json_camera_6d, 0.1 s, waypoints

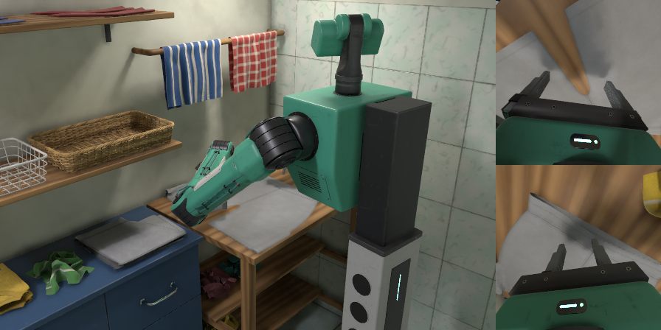R 128 21 2110, -13 86 49, 97 22 -13, 52. L -96 134 1889, 1 92 39, -11 -38 92, 110. Base. Camera 894, 0 -92 -38
{"right": {"position": [0.128, 0.021, 2.110], "rotation": [0.222, -0.459, 0.860, 0.966, 0.222, -0.131], "gripper": 0.052}, "left": {"position": [-0.096, 0.134, 1.889], "rotation": [-0.994, 0.049, -0.094, -0.106, -0.383, 0.918], "gripper": 0.110}, "base": [0.000, 0.000, 0.000]}

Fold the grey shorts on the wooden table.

{"right": {"position": [0.105, 0.017, 2.140], "rotation": [0.399, -0.404, 0.823, 0.913, 0.263, -0.313], "gripper": 0.048}, "left": {"position": [-0.121, 0.135, 1.907], "rotation": [-0.959, 0.117, -0.258, -0.283, -0.366, 0.886], "gripper": 0.110}, "base": [0.000, -0.001, -0.001]}
